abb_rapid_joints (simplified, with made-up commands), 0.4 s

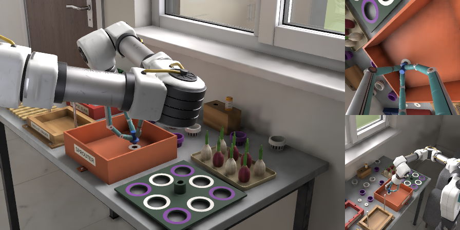R joints 82 30 -78 113 -123 94 137, 537 -12 56, 38 1 -93, -47 86 -18, 12, tips 0 -10 199, 11 7 199, -12 7 199. Torso joints 253. Base. Camera -128 -1004 605, 59 72 -38, 78 -63 0
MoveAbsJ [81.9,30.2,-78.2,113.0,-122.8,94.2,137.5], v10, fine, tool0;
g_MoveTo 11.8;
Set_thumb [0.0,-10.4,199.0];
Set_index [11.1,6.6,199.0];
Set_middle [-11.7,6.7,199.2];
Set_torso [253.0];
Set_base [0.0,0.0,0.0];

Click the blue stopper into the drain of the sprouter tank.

MoveAbsJ [81.6,30.3,-78.3,112.7,-123.0,93.8,137.2], v10, fine, tool0;
g_MoveTo 0.0;
Set_thumb [0.0,-2.5,196.4];
Set_index [1.1,0.9,195.1];
Set_middle [-1.4,0.3,195.2];
Set_base [0.1,0.0,0.0];
